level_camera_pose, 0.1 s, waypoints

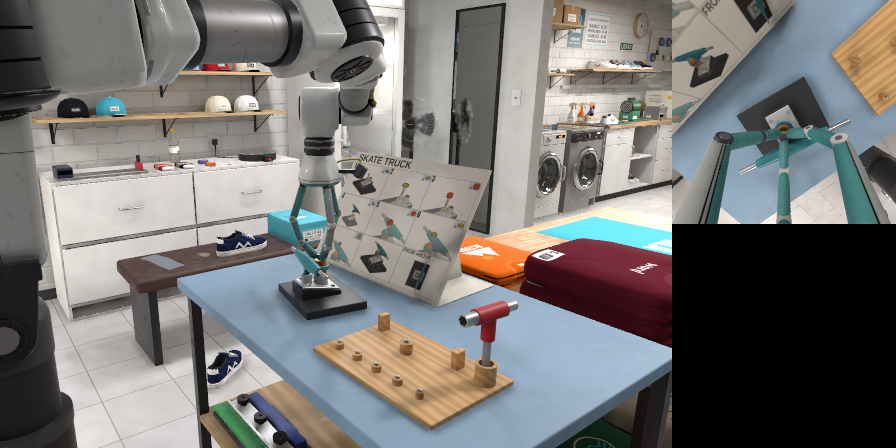R -33 334 1033, 0 100 0, -57 0 -82, 9, tips 0 -11 199, 10 5 199, -9 5 199. Base. Camera 437, 0 25 97, 100 0 0
R492583508500600500443500418009t500500500i500500500m500500500 B500500500

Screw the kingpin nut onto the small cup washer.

R492583508500600500405500468000t500509497i488493495m512493495
